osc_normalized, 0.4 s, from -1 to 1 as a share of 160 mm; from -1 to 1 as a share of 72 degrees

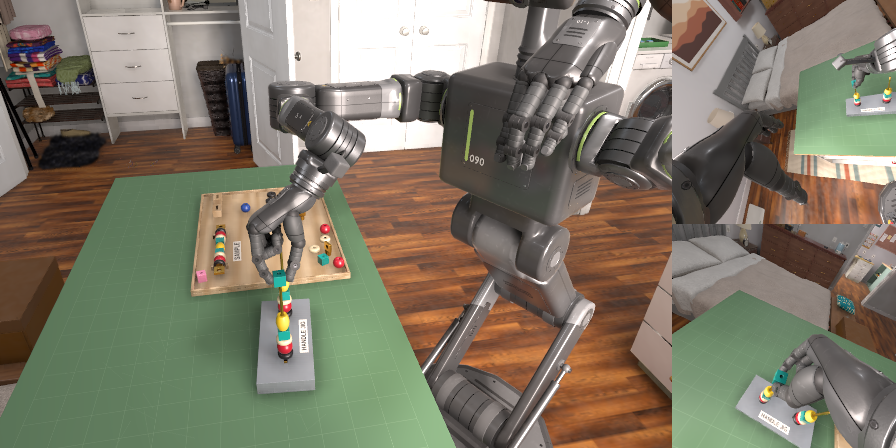R 572 -36 200, 15 27 -95, 88 -48 0, 6, tips 15 31 124, 16 60 125, 7 45 63, -10 43 56, -22 42 51. L 363 219 438, 0 0 -100, -100 0 0, 96, tips 15 12 123, 21 -106 124, 4 -106 125, -13 -107 122, -28 -104 102. Base. Camera 887 484 643, -55 -66 -51, -77 64 0

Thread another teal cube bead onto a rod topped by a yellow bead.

[0.000, 0.000, -0.246, 0.000, 0.000, 0.000, 1.00, 0.005, 0.008, 0.004, -0.005, 0.005, 0.006, 0.000, 0.000, 0.000, 0.000, 0.000, 0.000, 0.000, 0.000, 0.000, 0.000, 0.000, 0.000, 0.000, 0.000, 0.000, -1.00, 0.000, 0.000, 0.000, 0.000, 0.000, 0.000, 0.000, 0.000, 0.000, 0.000, 0.000, 0.000, 0.000, 0.000, 0.000, 0.000, 0.000, 0.000]
